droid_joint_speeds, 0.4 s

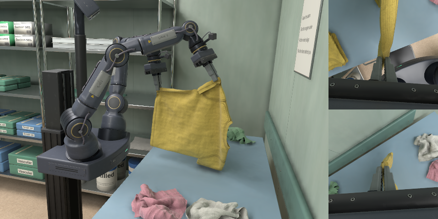R joints -45 43 -27 39 -20 81 49, 616 -39 1274, 56 -11 -82, -41 -90 -15, 4. L joints 9 -3 48 100 -18 83 12, 332 105 1190, 20 -7 -98, -46 -89 -3, 5. Torso joints 513. Base. Camera 708 -1173 1409, -25 94 -24, 96 27 3

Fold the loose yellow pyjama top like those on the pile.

[-0.22, -0.25, -0.12, 0.15, -0.06, 0.21, 0.42, 0.99, 0.02, -0.28, -0.25, -0.13, 0.13, 0.21, -0.83, 0.94, 0.000, 0.000, 0.000, 0.000]
